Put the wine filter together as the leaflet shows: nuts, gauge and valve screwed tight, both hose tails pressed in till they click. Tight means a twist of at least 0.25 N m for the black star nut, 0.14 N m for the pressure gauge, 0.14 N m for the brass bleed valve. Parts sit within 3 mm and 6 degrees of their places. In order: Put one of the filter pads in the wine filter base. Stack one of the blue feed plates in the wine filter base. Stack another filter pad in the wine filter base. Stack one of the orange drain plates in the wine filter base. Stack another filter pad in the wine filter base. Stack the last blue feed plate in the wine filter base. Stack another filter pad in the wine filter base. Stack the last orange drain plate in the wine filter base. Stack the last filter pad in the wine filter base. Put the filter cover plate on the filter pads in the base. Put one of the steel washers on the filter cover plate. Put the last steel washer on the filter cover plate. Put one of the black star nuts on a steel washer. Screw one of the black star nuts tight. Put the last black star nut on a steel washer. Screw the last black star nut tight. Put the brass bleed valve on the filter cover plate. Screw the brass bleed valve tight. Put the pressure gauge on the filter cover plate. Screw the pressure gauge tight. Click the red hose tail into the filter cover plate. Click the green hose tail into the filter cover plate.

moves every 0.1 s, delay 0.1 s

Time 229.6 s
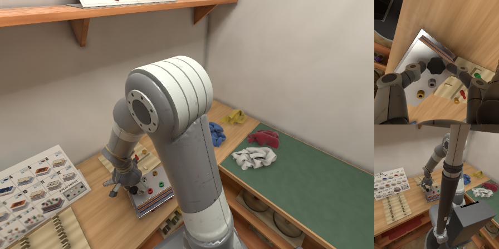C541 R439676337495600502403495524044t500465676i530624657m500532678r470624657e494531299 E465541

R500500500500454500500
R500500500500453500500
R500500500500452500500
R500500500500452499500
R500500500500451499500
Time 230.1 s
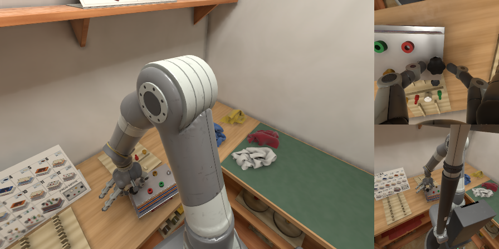C541 R438676337496600497422495438044t500465676i530624657m500532678r470625657e497532305 E465541

R500500500499452500500
R500500500499469500500
hold
R500500500500499500500
hold
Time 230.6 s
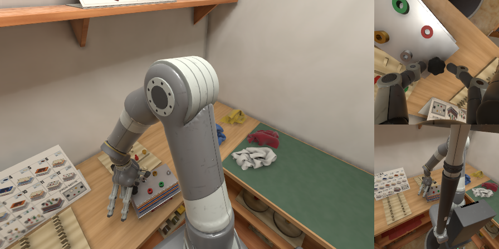C541 R438676337499600495477494403044t500465676i530624657m500532678r470625657e498534309 E465541

hold
Rt500503500m500497500
Rt500505500m500495500
hold
Rt500505500m500495500
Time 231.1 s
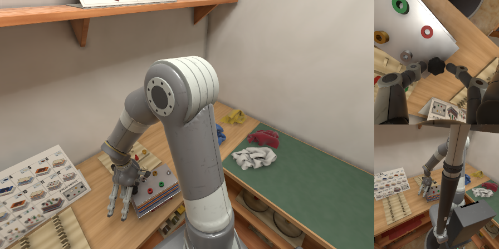C541 R439676337499600495477494403039t500467676i530624657m500530678r470625657e498534309 E465541

Rt500501500m500499500
Rt500507498i500497502m500489497r500497503
Rt500514495i500493506m500478492r500493506
Rt500520493i500493506m500470488r500493506
R500500500500502500500i500492506r500492506
R500499500500520500500t500520493i500492506m500470488r500492506
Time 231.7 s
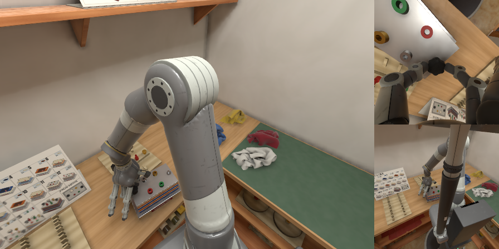C541 R439676337499600495476494403032t500471675i530620661m500526678r470620661e498534310 E465541

R500499500500540500500i500492506r500492506
R500499500501548500500i500492505r500492505
R500499500501549500500i500492505r500492505
R500499500500549500500i500492505r500492505
R500499501500548500500i500492505r500492505
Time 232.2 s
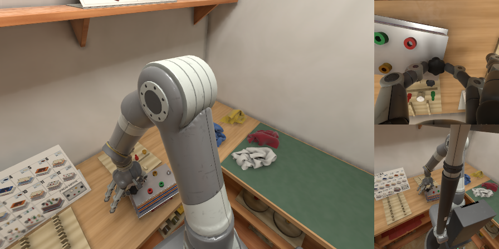C541 R439676337496600497419495441031t500471675i530607670m500526677r470607670e497532305 E465541

R500499501500547500500
R500499501500546500500
R500499501500546500500
R500499501500546500500
R500499501501545500500
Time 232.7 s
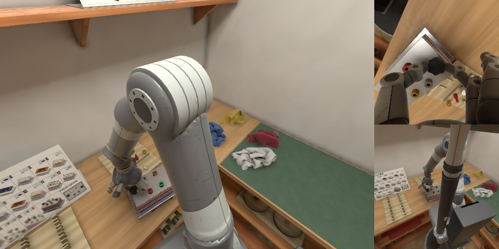C541 R438676337495600501404495528031t500471675i530599675m500526677r470599675e494531300 E465541

R501499501501545500500
R501499501500546500500
R501500501500547500500
R501500501500547500500
R501499501500546500500
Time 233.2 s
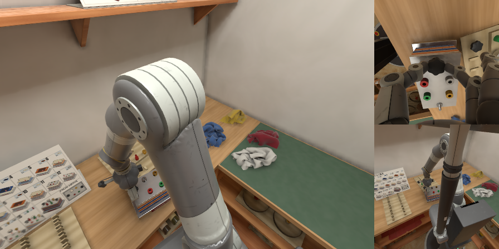C541 R439676337498600505462495592031t500471675i530599675m500526677r470599675e491531296 E465541

R501499501500547500500
R501500501500548500500
R501500501500548500500
R501499501500550499500
R501499501500553499500
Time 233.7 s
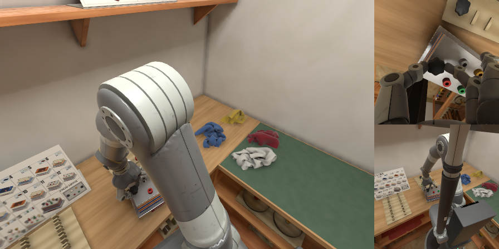C541 R439676337502600504551495586031t500471675i530599675m500526677r470599675e487532293 E465541

R502500500500555500500
R502500500500555500500e496502499
R501499500500556500500
R501499500500556500500
R501500500500556500500
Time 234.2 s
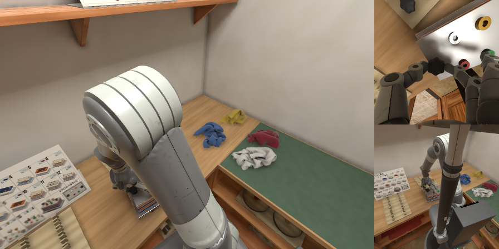C541 R439676337505600500600495498031t500471675i530599675m500526677r470599675e483533292 E465541

R501500500500553500500
R501499500500534500500
R501499500500512500500
hold
hold
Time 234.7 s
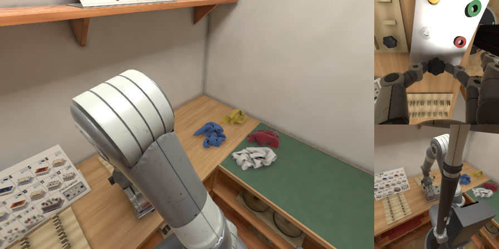C541 R439676337504600497572495431031t500471675i530599675m500526677r470599675e481533290 E465541

Rt500511497m500483495
Rt500501500m500498500
Rt500499500m500501500
Rt500498500m500502500
Rt500497499m500503499
hold
Rm500502500
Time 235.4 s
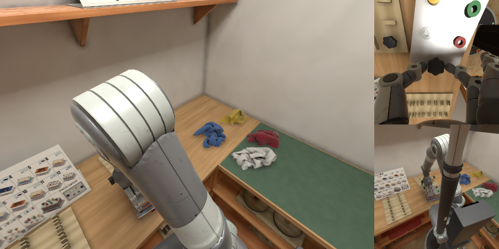C541 R439676337504600497572495431038t500467675i530599675m500529677r470599675e481533290 E465541

Rt500499500i500509495m500502500r500508495
R500500500500489500500i500514491m500502501r500514491
R500500500500466500500t500499501i500518488r500515490
R500500500500450500500i500516488r500515489
R500500500500445500500i500511491m500501500r500512491
R500500500500444499500i500507494r500509493
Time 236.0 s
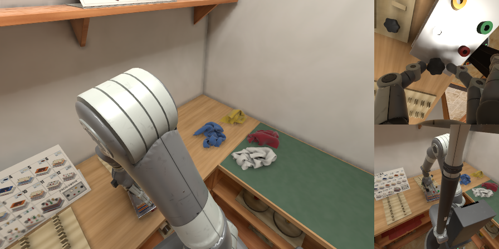C541 R439676337505600499595495470043t500465676i530617664m500532678r470615665e482533291 E465541

R500500500500444499500r500505496
R500500500500445500500
R501500500500446500500i500501499
R500499500500448500500i500501499
R500500500499450500500
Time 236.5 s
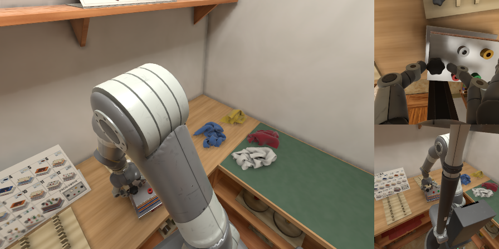C541 R439676337504600504571494570044t500465676i530624658m500532678r470625657e486532293 E465541

R500500500499451500500
R500500500500452500500
R500499500500453500500
R500500500500454500500
R501500500500454500500
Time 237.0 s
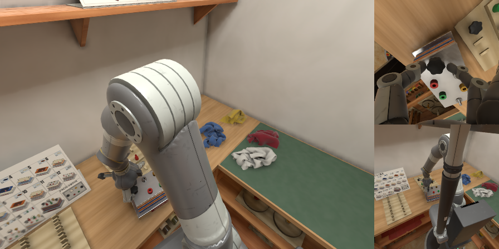C541 R438676337499600505484495599044t500465676i530625657m500532678r470624657e490531295 E465541

R501500500499454500500
R500500500499455500500
R500500501500456500500
R500500501500455500500
R500500500500454500500
